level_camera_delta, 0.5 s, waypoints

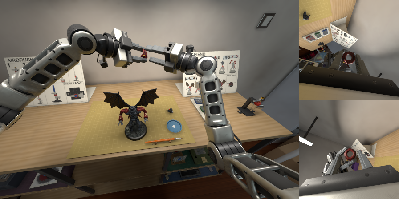R 4 121 427, -88 -7 47, 21 84 50, 52. L -29 123 433, 73 35 58, -20 -71 67, 38. Base. Head 0 40. Camera 454, 0 64 76, 100 0 0

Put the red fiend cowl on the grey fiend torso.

R486499507500500500500 L500500500500500500462 B500500500
